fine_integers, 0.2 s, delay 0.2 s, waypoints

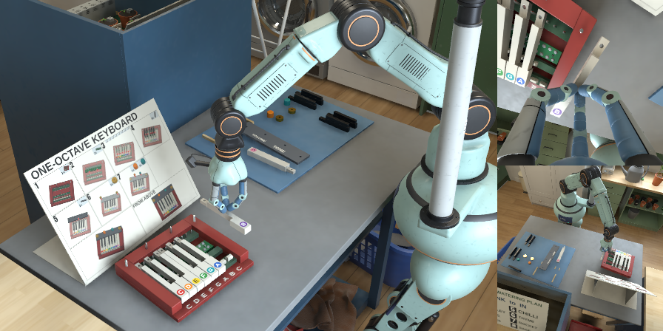R 385 427 110, 0 3 -100, -11 -99 -3, 1, tips 0 -13 146, 5 3 146, -5 3 146. Base. Camera -393 1410 1140, 48 -66 -59, -80 -59 1
38458,42669,10987,-31098,1732,48,94,0,-1338,14597,524,265,14638,-549,279,14585,0,0,0

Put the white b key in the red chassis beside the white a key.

37832,50302,8979,-31375,1337,-49,131,0,-188,14022,-1095,-659,13509,1001,-535,13553,10,-50,3
